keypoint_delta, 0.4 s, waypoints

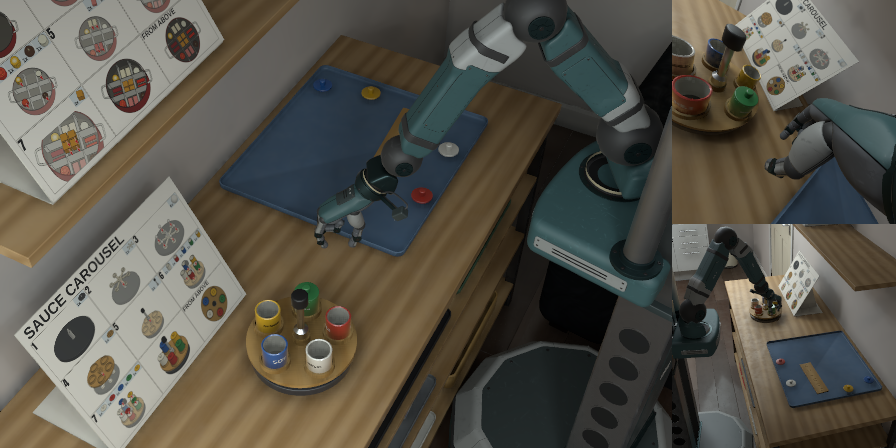R 7 1343 1222, -1 100 0, -100 -1 -6, 23, tips 15 20 124, 15 74 126, 6 43 73. Base. Camera 1473, 0 73 69, 100 0 0

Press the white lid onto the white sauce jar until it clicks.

R578506624498501491508501512t500499500i500500500m500500500 B500500500
